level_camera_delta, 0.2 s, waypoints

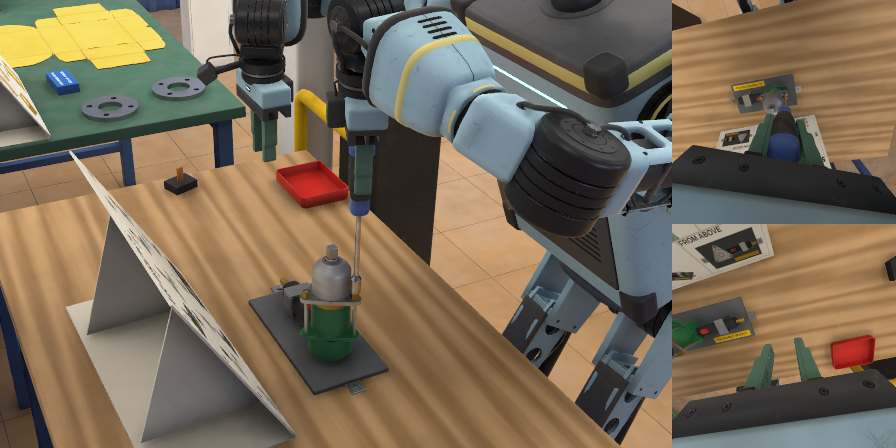R -102 638 1292, 0 100 0, -44 0 90, 30. L 43 540 1017, 1 100 2, 6 2 -100, 29. Base. Camera 849, 1 51 86, 100 -2 0

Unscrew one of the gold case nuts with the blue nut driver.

R500499500500500500500 L501508500500439500471 B500500500
